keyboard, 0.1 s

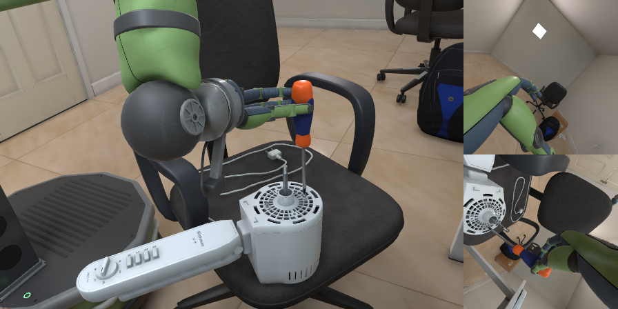R 84 221 493, 92 14 37, -39 23 89, 21, tips 25 49 145, 22 87 145, 5 82 147. L -295 -27 1281, 96 27 -11, -15 12 -98, 118, tips 15 27 141, 23 -110 144, 6 -110 144. Camera 987, -5 52 86, 100 10 0

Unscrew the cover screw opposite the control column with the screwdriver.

R> d1 r2 w1 e1 x15
